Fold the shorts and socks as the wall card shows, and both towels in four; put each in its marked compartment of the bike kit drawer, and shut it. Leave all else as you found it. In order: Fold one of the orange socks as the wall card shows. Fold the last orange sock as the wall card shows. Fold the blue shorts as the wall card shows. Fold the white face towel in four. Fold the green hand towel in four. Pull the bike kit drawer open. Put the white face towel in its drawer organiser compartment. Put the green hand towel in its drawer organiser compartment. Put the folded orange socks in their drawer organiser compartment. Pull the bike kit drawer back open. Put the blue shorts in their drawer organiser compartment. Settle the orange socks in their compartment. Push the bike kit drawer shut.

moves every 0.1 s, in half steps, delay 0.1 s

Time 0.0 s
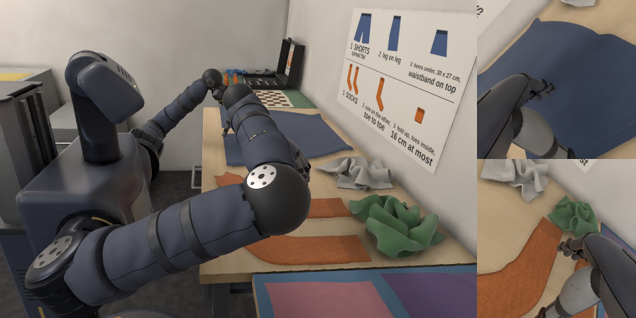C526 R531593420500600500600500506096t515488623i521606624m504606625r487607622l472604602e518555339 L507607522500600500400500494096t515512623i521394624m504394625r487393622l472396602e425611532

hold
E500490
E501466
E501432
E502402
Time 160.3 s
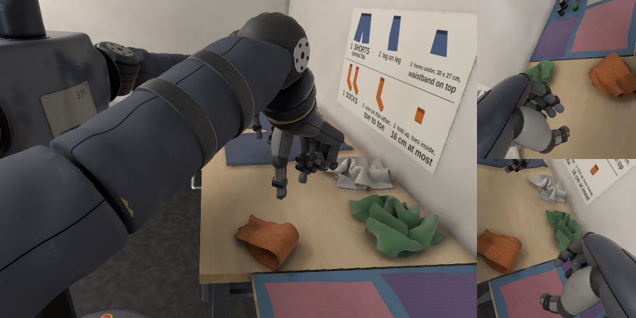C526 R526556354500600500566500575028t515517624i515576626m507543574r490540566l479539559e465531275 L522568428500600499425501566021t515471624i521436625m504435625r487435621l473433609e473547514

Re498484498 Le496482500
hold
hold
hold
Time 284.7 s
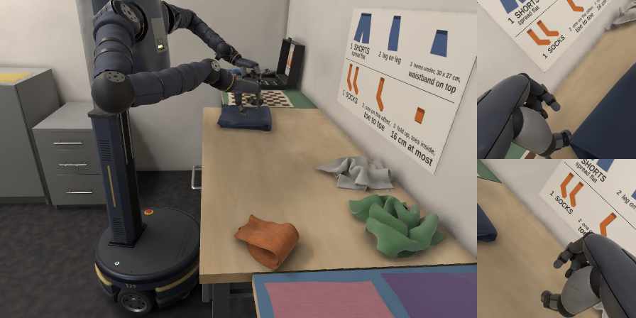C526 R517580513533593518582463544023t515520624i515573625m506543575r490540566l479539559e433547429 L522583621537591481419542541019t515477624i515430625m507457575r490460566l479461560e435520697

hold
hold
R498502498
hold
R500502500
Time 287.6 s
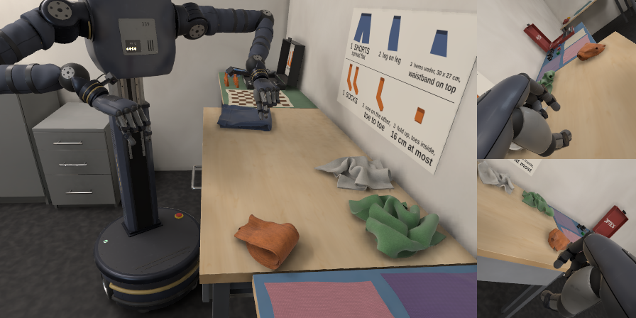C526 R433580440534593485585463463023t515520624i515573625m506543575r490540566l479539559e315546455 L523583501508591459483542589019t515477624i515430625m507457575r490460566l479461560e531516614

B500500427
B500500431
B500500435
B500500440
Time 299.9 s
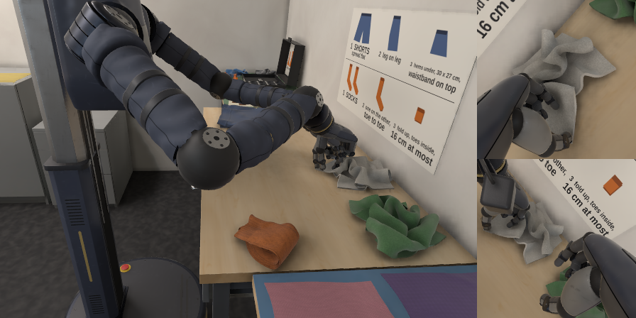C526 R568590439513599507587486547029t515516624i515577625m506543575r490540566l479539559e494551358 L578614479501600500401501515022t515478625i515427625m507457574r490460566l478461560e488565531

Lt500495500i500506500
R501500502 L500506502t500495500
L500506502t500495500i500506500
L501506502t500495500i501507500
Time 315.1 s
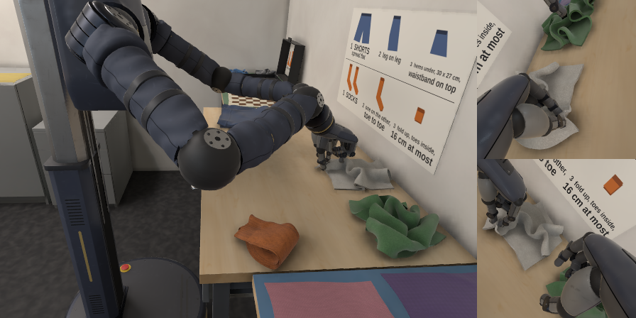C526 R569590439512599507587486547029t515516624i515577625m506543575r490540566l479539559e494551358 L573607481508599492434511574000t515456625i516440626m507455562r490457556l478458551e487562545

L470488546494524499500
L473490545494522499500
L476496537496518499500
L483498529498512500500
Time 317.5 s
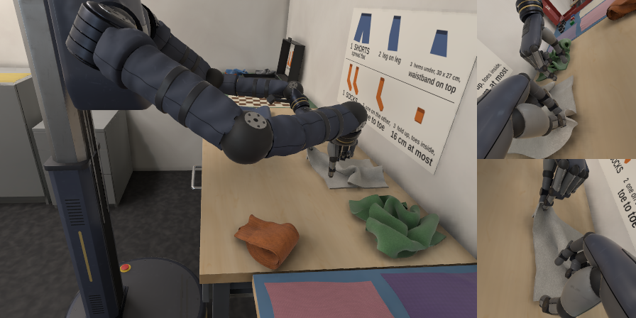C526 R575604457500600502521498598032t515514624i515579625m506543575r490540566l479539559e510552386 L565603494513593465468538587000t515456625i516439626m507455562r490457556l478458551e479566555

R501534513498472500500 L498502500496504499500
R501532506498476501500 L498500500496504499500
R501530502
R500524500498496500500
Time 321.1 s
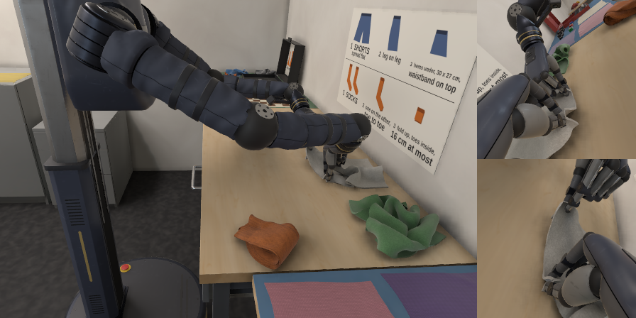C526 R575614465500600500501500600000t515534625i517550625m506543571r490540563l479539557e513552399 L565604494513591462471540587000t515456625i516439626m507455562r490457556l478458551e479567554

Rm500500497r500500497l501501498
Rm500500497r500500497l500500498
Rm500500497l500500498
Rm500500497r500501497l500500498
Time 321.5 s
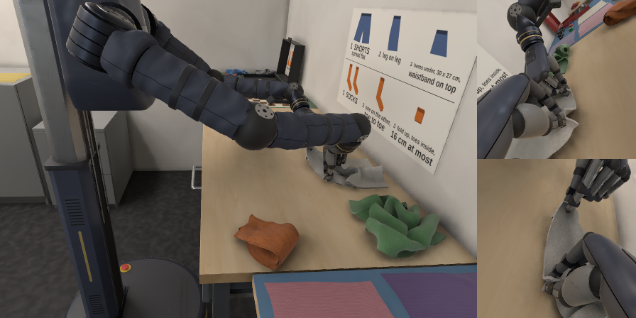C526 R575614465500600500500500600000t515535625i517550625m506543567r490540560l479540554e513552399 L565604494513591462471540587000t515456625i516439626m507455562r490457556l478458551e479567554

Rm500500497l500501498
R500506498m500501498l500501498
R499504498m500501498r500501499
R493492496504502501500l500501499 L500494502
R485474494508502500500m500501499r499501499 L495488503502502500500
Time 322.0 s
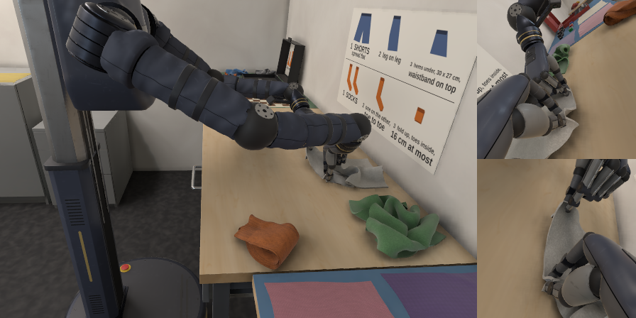C526 R575614464500600500500500600000t515535625i517551625m506544564r490541557l478541552e513553399 L565604494513591462471540587000t515456625i516439626m507455562r490457556l478458551e479567554

R475448494515504499500r499501499 L486476505
R463428493521504499500 L478464507504504501500
R455424491520504501500t504531486r500501499 L472456505504506501500
R453426490518504500500e476492430 L470452503e490484531
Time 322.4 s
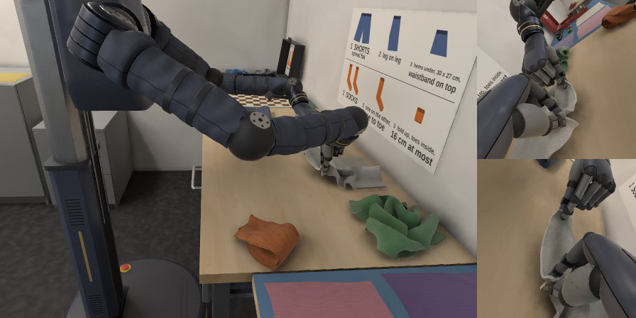C526 R570604464501599510503490599000t515535625i517551625m506545563r490542556l478542551e510554387 L562599496512592463472539588000t515456625i516439626m507455562r490457556l478458551e478566558

R450430492516504500500e475488434 L467450502501504502500
R448430493514504501500 L461444499503504503500
R444430494512504501500 L455438497
R442432494512504501500 L451434498502504500500
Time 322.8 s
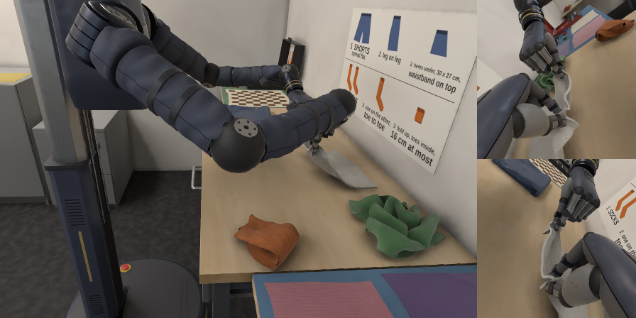C526 R559588462502598522506478597000t514535624i517551626m506545563r490543556l478542551e504551372 L555588496510593465475536590000t515456625i516439626m507455562r490457556l478458551e475562565

R440436493512504501500 L447434497
R438436493510504500500 L445436497502504500500
R438440493510504500500 L441440496501504502500
R436444492508502500500 L441442496i506532485
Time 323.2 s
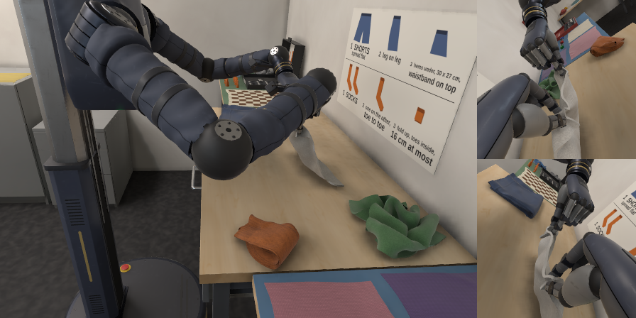C526 R546573461503595530509470595000t514535624i517551626m506545563r490543556l478542551e498549362 L543573495509594467477535591000t515456625i516439626m507455562r490457556l478458551e471559572

R434446492e479474460 L437446495500502500500
R432446493502500500500e484468465 L433448496500502500500
R429448495 L431450495
R427452494 L429452495e478476530
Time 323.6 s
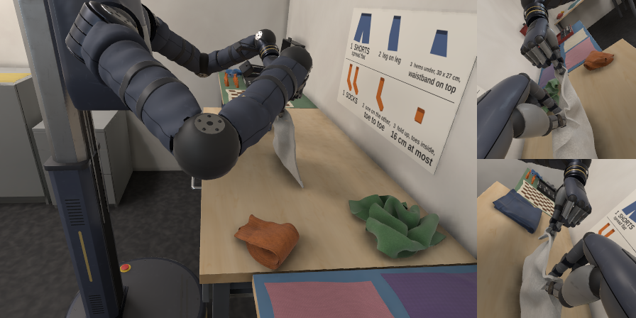C526 R532561460504594533511466594000t514536624i517551626m506545563r490543556l478542551e493543353 L529561494509594467478534591000t515456625i515440626m507455562r490457556l478458551e467556579

R430458493 L430456493
R435462494 L434460494
R450470496 L446470495
R464480497 L460480496
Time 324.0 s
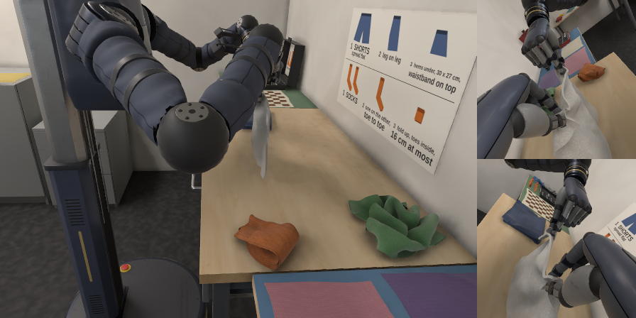C526 R516551459504594534511466593000t514536624i517551626m506545563r490543556l478542551e490538348 L514551493509594467478534591000t515456625i515440626m507455562r490457556l478458551e462551585

R480490499 L478490497
L494496499
R500500500
L502500500
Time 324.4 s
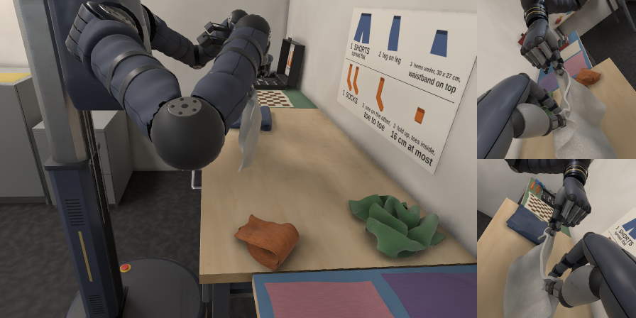C526 R511549458504594534511466594000t514536624i517551626m506545563r490543556l478542551e489536346 L508549493508594467478534591000t515456625i515440626m507455562r490457556l478458551e460550587

hold
hold
hold
R500498500
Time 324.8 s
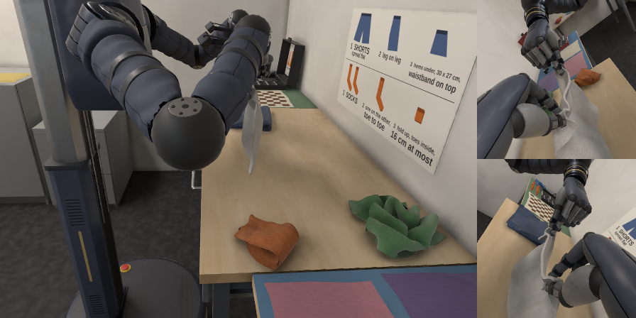C526 R511549458504594534511466594000t514536624i517551626m506545563r490543556l478542551e489536346 L509549493508594467478534591000t515456625i515440626m507455562r490457556l478458551e460550586

hold
hold
hold
hold
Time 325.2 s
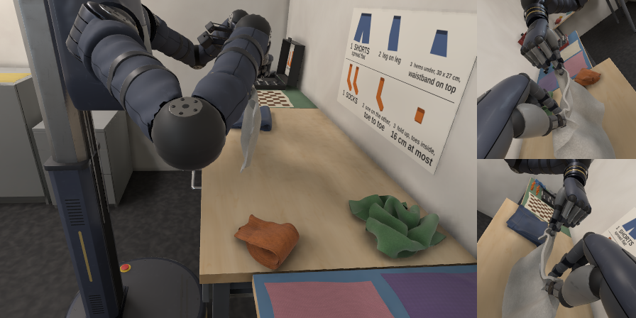C526 R511548458504594534511466594000t514536624i517551626m506545563r490543556l478542551e489536347 L509549493508594467478534591000t515456625i515440626m507455562r490457556l478458551e460550586

hold
hold
hold
hold
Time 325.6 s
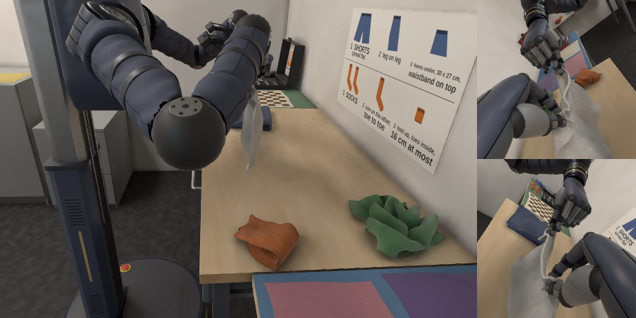C526 R511548458504594534511466594000t514536624i517551626m506545563r490543556l478542551e489536347 L509549493508594467478534591000t515456625i515440626m507455562r490457556l478458551e460550586

hold
hold
hold
hold
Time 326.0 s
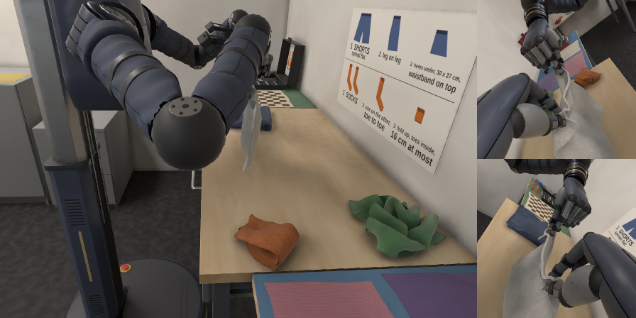C526 R511548458504594534511466594000t514536624i517551626m506545563r490543556l478542551e489536347 L509549493508594467478534591000t515456625i515440626m507455562r490457556l478458551e460550586

hold
hold
hold
hold
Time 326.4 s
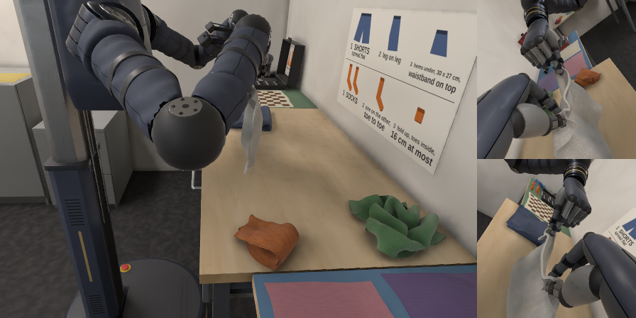C526 R511548458504594534511466594000t514536624i517551626m506545563r490543556l478542551e489536347 L509549493508594467478534591000t515456625i515440626m507455562r490457556l478458551e460550586

hold
hold
hold
hold
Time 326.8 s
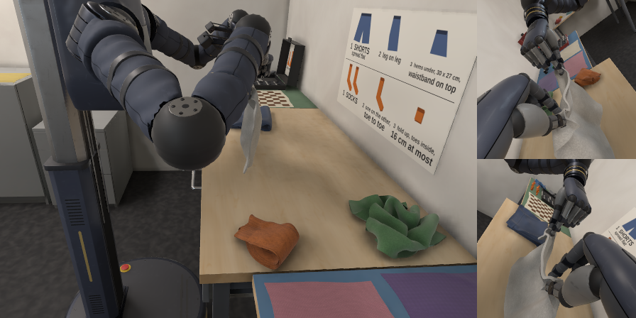C526 R511548458504594534511466594000t514536624i517551626m506545563r490543556l478542551e489536347 L509549493508594467478534591000t515456625i515440626m507455562r490457556l478458551e460550586

hold
hold
hold
hold
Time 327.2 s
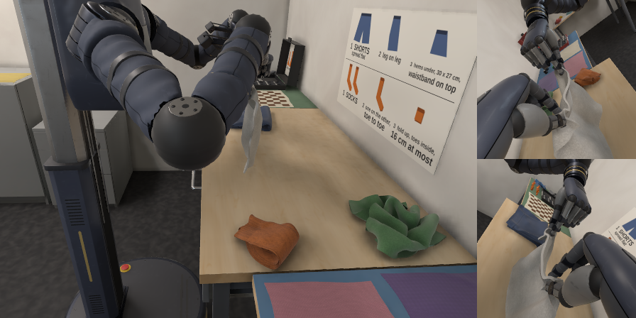C526 R511548458504594534511466594000t514536624i517551626m506545563r490543556l478542551e489536347 L509549493508594467478534591000t515456625i515440626m507455562r490457556l478458551e460550586

hold
hold
hold
hold
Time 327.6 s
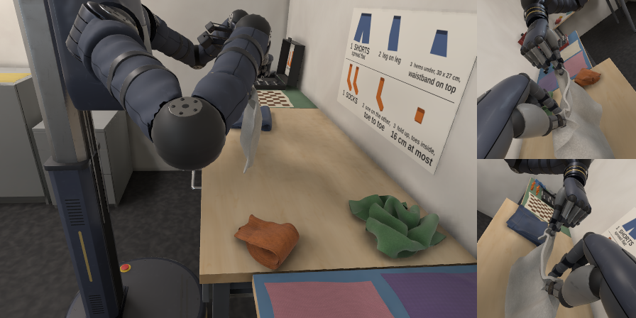C526 R511548458504594534511466594000t514536624i517551626m506545563r490543556l478542551e489536347 L509549493508594467478534591000t515456625i515440626m507455562r490457556l478458551e460550586

hold
hold
hold
hold
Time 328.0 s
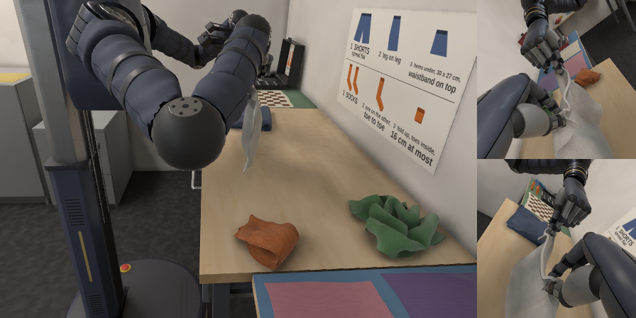C526 R511548458504594534511466594000t514536624i517551626m506545563r490543556l478542551e489536347 L509549493508594467478534591000t515456625i515440626m507455562r490457556l478458551e460550586

hold
hold
hold
hold
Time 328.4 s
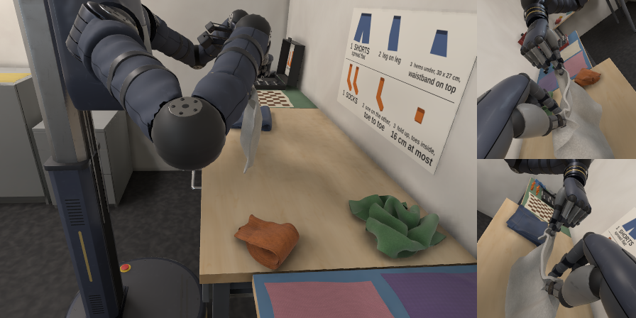C526 R511548458504594534511466594000t514536624i517551626m506545563r490543556l478542551e489536347 L509549493508594467478534591000t515456625i515440626m507455562r490457556l478458551e460550586

hold
hold
hold
hold
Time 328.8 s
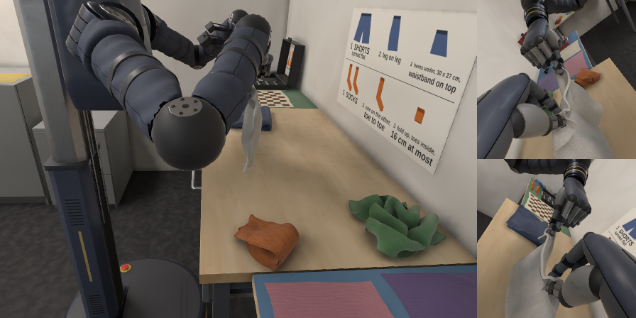C526 R511548458504594534511466594000t514536624i517551626m506545563r490543556l478542551e489536347 L509549493508594467478534591000t515456625i515440626m507455562r490457556l478458551e460550586

hold
hold
hold
hold
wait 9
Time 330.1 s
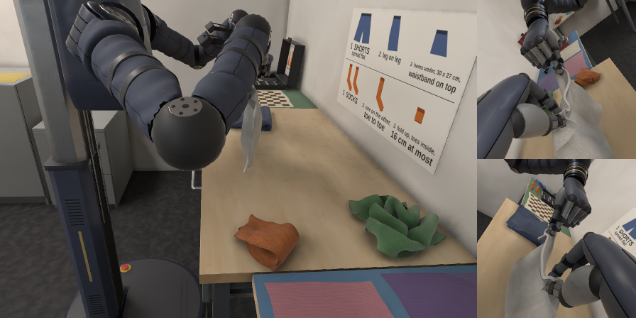C526 R511548458504594534511466594000t514536624i517551626m506545563r490543556l478542551e489536347 L509549493508594467478534591000t515456625i515440626m507455562r490457556l478458551e460550586

hold
hold
hold
hold
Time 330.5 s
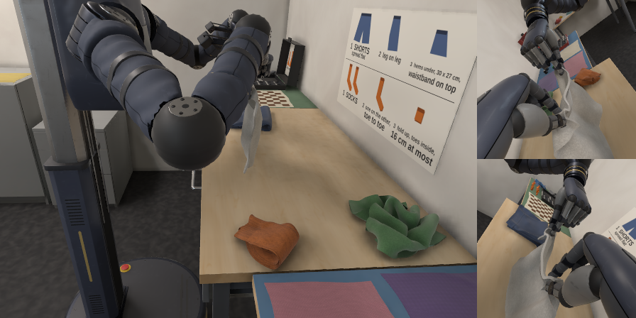C526 R511548458504594534511466594000t514536624i517551626m506545563r490543556l478542551e489536347 L509549493508594467478534591000t515456625i515440626m507455562r490457556l478458551e460550586

hold
hold
hold
hold
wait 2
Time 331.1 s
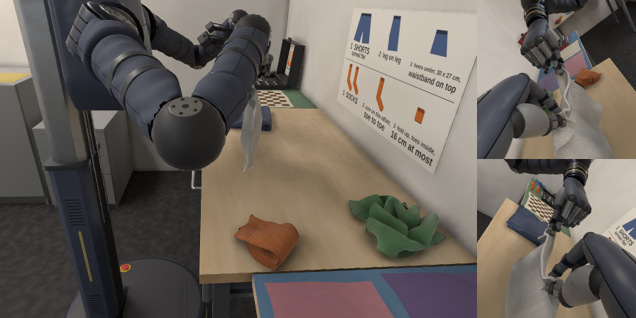C526 R511548458504594534511466594000t514536624i517551626m506545563r490543556l478542551e489536347 L509549493508594467478534591000t515456625i515440626m507455562r490457556l478458551e460550586

R504510501 L504510501
R512522501 L512522501
R520532501 L520532501
R528538503 L529538501
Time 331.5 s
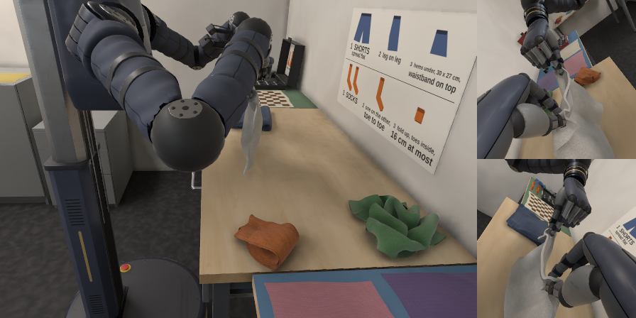C526 R513551458504594534511466593000t514536624i517551626m506545563r490543556l478542551e489538347 L510552493508594467478534591000t515456625i515440626m507455562r490457556l478458551e460552586

R534538502 L534538502
R536534503 L536534503
R541530502 L540530504
R543528502 L545526503
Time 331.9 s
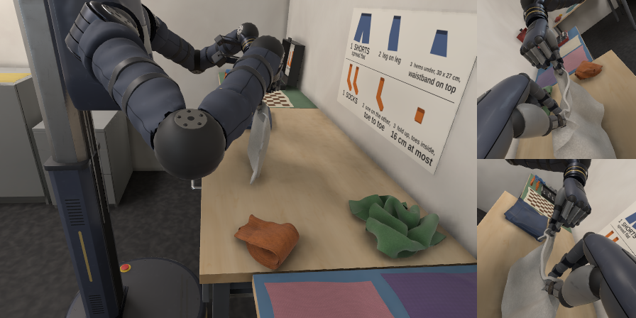C526 R519559459503594534511466593000t514536624i517551626m506545563r490543556l478542551e489541348 L517559493508594467478534591000t515456625i515440626m507455562r490457556l478458551e460554584

R545526503 L545526503
R545528503 L545528503
R542528504 L543530502
R540530504 L540530504
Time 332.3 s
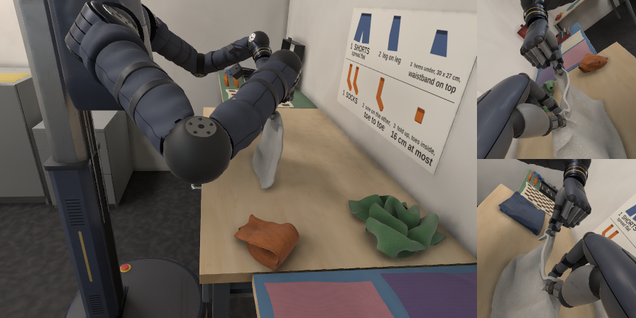C526 R529565459503594534510466594000t514536624i517551626m506545563r490543556l478542551e491545352 L527565494508594467478534591000t515456625i515440626m507455562r490457556l478458551e464557580

R539532501 L538532503
R539534501 L539534501
R538534503 L538534503
R536536503 L536534503
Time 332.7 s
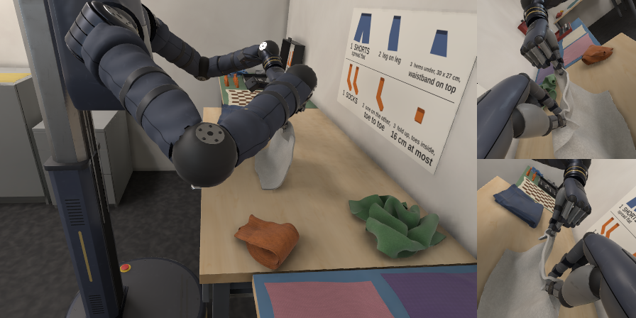C526 R538572460503594534510466594000t514536624i517551626m506545563r490543556l478542551e493549356 L536572494508594466478534591000t515456625i515440626m507455562r490457556l478458551e468559575

R534538502e507510514 L534538502
R533538502 L533538502
R529536501 L526536502
R522534501 L522534501
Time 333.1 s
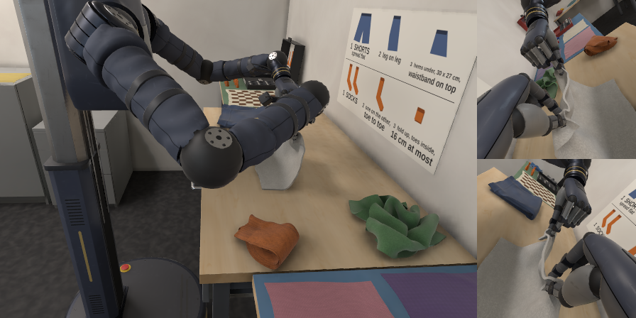C526 R546580460504594534510466593000t514536624i517551626m506545563r490543556l478542551e495551360 L543580495508594466478534591000t515456625i515439626m507455562r490457556l478458551e470562571

R518526502 L518528500
R512518501 L512520501
R506510499 L506510501
hold
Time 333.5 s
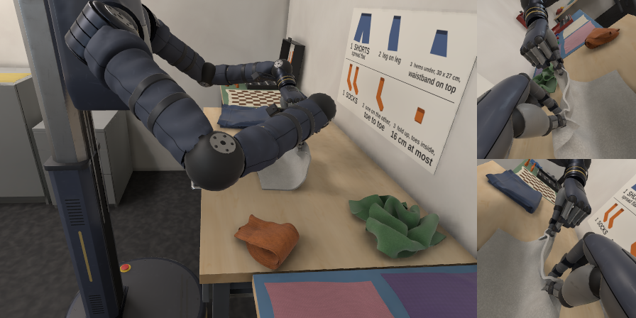C526 R550587461504594534511466594000t514536624i517551626m506545563r490543556l478542551e496554363 L548587495508594467478534591000t515456625i515439626m507455562r490457556l478458551e472563567

hold
hold
hold
R490508500 L492508500
R482518498 L482516500
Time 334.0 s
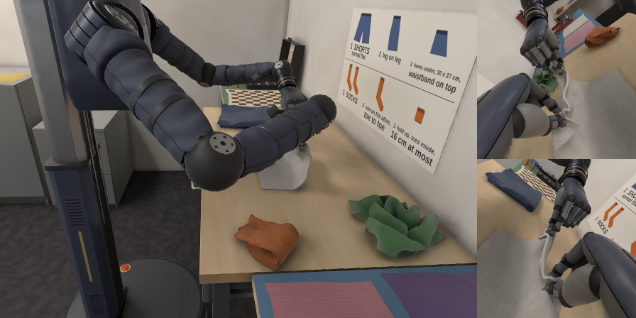C526 R550587461504594534511466593000t514536624i517551626m506545563r490543556l478542551e496554363 L548587495508594467478534591000t515456625i515440626m507455562r490457556l478458551e472563567

R470528497 L469526499502500500500
R462532497498498500500 L461532499504502501500
R455534497494496501500 L457536498506504501500
R455532497494496501500 L456534495506504501500e475504517
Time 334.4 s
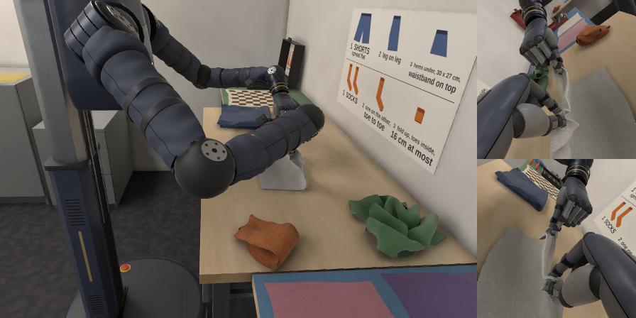C526 R543593460504595532510467594000t514536624i517551626m506545563r490543556l478542551e492556361 L541593495507595469479532592000t515456625i515440626m507455562r490457556l478458551e467566569

R457534498494496501500 L456534495506504501500
R457536498491496502500 L458534496508504502500
R459536498491496502500 L458538496508504502500
R462536497492496500500 L462538497508504502500
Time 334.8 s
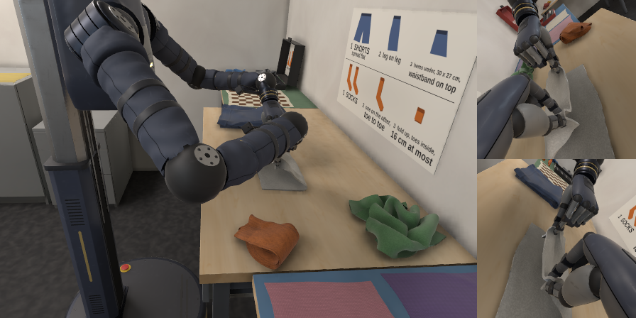C526 R534601459502596527507473596000t514535624i517551626m506545563r490543556l478542551e489558358 L531601494505596473481527594000t515456625i515440626m507455562r490457556l478458551e462567573

R466538498494496501500 L466536498508504502500
R471534499494498501500 L470534497506504501500
R477528501496498501500 L478528497504502501500
R484520500496498499500 L486520499504502501500
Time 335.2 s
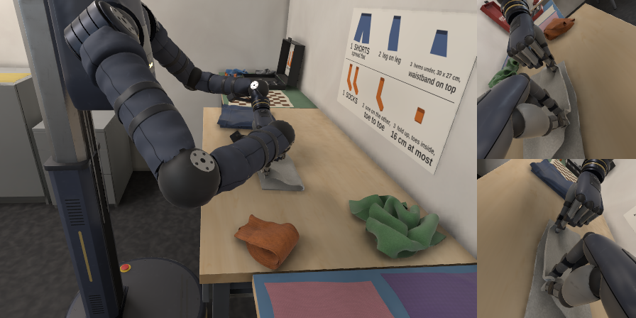C526 R526609459501598522505478597000t514535624i517551626m506545563r490543556l478542551e487559357 L524609494504597478484522596000t515456625i515440626m507455562r490457556l478458551e458569574

R492510500498498500500 L492510500
hold
hold
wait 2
R501498496t504527488i506473486r500500501 L499498504t503471487i506529487m500500501
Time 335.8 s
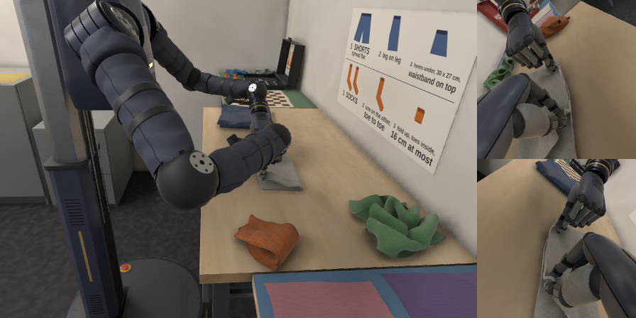C526 R525611459501598521504479598000t514535624i517551626m506545563r490543556l478542551e486560357 L523611494503598479484521596000t515456625i515440626m507455562r490457556l478458551e457570574

R500496492t502511495i502492496m500499504r500499502l500500502 L498496508t501491495i503513494m500502503r500501504l501501503
R500496490t501489500i499517501m500499506r500498506l501497505 L500496510t500517500i500492499m499500506r500502508l501503505
R500496490t500480500i498525500m500498509r500497507l501498507 L500496510t500525499i500483499m499501510r500501506l501502507
R500496490t500478500i498524499m500498505r500499507l501498506 L500496510t500525499i499481500
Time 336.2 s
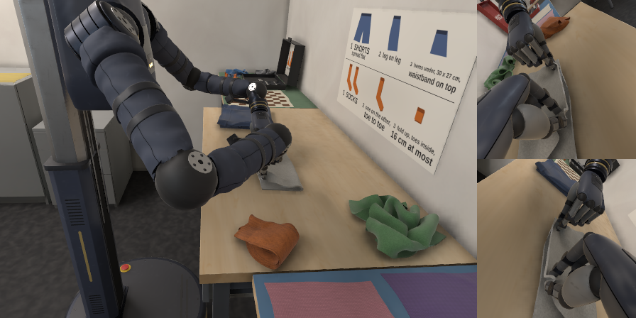C526 R525610458501598521504479598000t515535624i517555626m506544566r490542558l478541553e486559357 L522610495503598479484521596000t516458625i516439625m507456565r490459560l479460554e456569574

R500496490t500487500i499516499m500499504 L500496508t499518499i499487500r500500502l500500504
R500496490t500496500i500505499m500501503r500500502l500500502 L500496510t499508500i499497500m500500502r500500502l500500502
R500496492t500501500r500500501 L500496510t500503500i500501500r500500502
R500496492i500499500r500500501 L498496508
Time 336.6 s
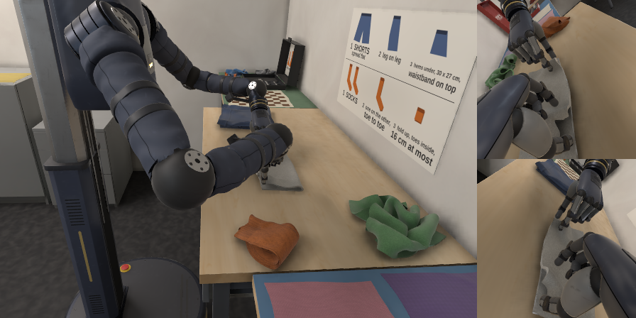C526 R525609455501598521504479598031t515515624i515579625m506543573r490540565l479539559e485558355 L522610497503598479484521597031t515484624i515421625m506457573r490459564l479461559e455568576

R500496492t500501500e502488492 L498496508t500499500r500501501
Re501490494
hold
hold
